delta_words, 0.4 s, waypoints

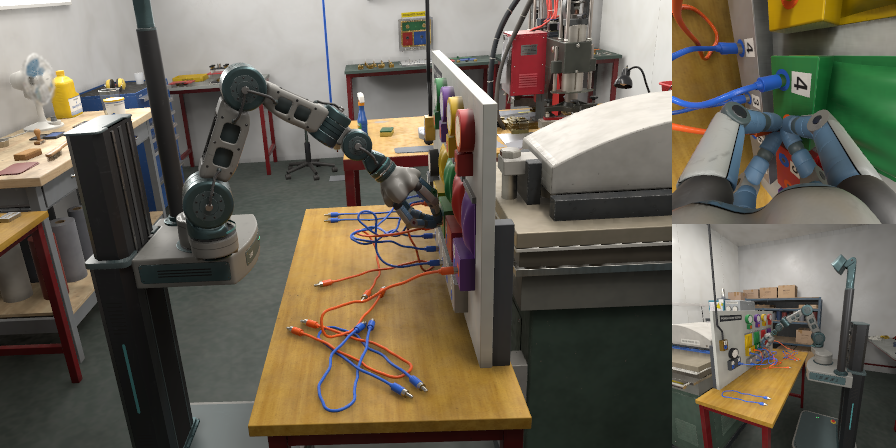R 198 537 1387, 68 73 -4, 47 -48 -74, 3, tips 0 -16 153, 9 0 157, 0 5 156, -17 0 154. Base. Camera 1522, -3 36 93, 100 7 0

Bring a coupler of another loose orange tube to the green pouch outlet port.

R left 2 up 2 ccw 1 tipright 4 open 21t500491504i515500500m500519500r491500503 B500500500
